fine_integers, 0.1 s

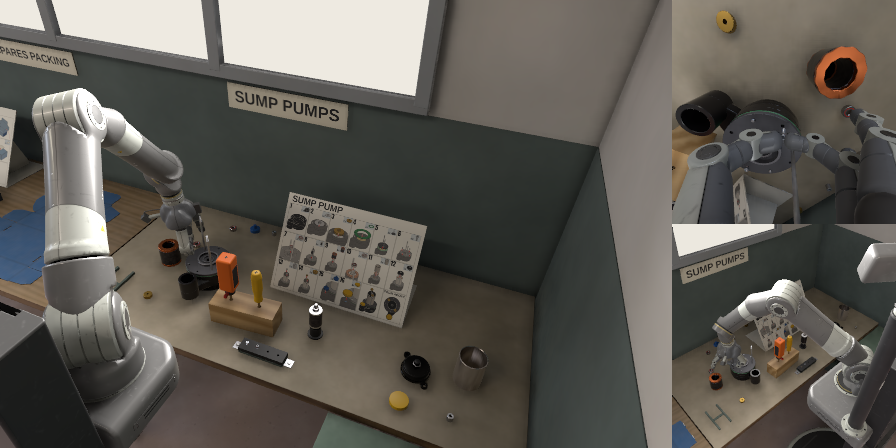R 593 222 100, 7 -11 -99, 83 55 -1, 1, tips 0 -14 158, 30 95 176, 0 10 160, -30 95 176. Base. Camera -296 -571 1029, 76 28 -59, 37 -93 4
59347,22245,9971,14311,26722,-983,117,0,-1409,15805,3034,9489,17630,0,1038,15998,-3034,9513,17561,0,0,0

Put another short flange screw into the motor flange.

59278,22210,9656,14301,26685,-868,3,0,-1099,15599,3034,9480,17637,0,478,15695,-3034,9517,17556,0,0,0
